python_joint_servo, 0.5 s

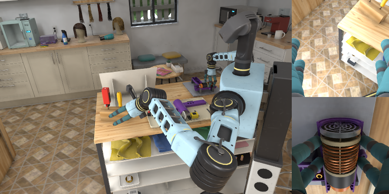R joints 89 96 -106 65 -81 75 19, 305 -690 69, 1 1 -100, -62 78 0, 51, tips 19 -33 131, 19 34 131, -19 34 131, -19 -34 130. L joints 80 99 -63 139 -99 52 -60, 463 276 316, 75 -25 -61, -32 -95 0, 112, tips 19 66 131, 19 -66 131, -19 -66 131, -19 66 131. Torso joints 686. Base. Camera 3 915 793, 43 -77 -46, -89 -46 -6
right.servo_j([1.547, 1.678, -1.843, 1.133, -1.422, 1.301, 0.333])
right.gripper.move(0.051)
right.move_thumb(0.019, -0.033, 0.131)
right.move_index(0.019, 0.034, 0.131)
right.move_middle(-0.019, 0.034, 0.131)
right.move_ring(-0.019, -0.034, 0.130)
left.servo_j([1.394, 1.727, -1.096, 2.429, -1.735, 0.909, -1.051])
left.gripper.move(0.112)
left.move_thumb(0.019, 0.066, 0.131)
left.move_index(0.019, -0.066, 0.131)
left.move_middle(-0.019, -0.066, 0.131)
left.move_ring(-0.019, 0.066, 0.131)
torso.move(0.686)
base.move(0.000, 0.000, 0.000)

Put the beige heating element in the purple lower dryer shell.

right.servo_j([1.546, 1.679, -1.844, 1.134, -1.422, 1.298, 0.333])
right.gripper.move(0.074)
right.move_thumb(0.019, -0.046, 0.130)
right.move_index(0.019, 0.042, 0.132)
right.move_middle(-0.019, 0.053, 0.130)
right.move_ring(-0.019, -0.044, 0.131)
